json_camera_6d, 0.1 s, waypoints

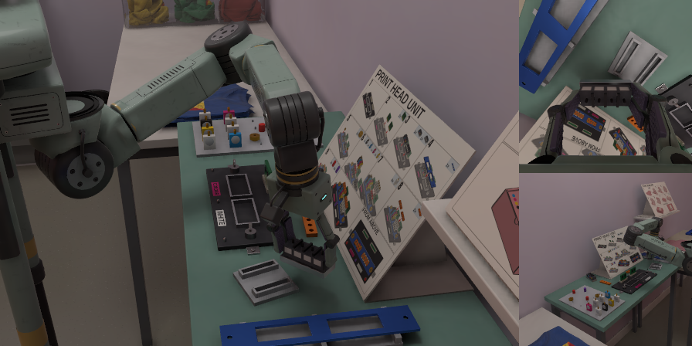R 77 122 961, 13 81 58, -79 -26 55, 78. Base. Camera 644, -1 -88 -47
{"arm": {"position": [0.077, 0.122, 0.961], "rotation": [-0.595, 0.531, -0.603, -0.792, -0.263, 0.550], "gripper": 0.078}, "base": [0.000, 0.000, 0.000]}

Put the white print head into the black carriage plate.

{"arm": {"position": [0.062, 0.108, 0.985], "rotation": [-0.670, 0.500, -0.548, -0.730, -0.310, 0.610], "gripper": 0.069}, "base": [-0.001, 0.000, 0.000]}
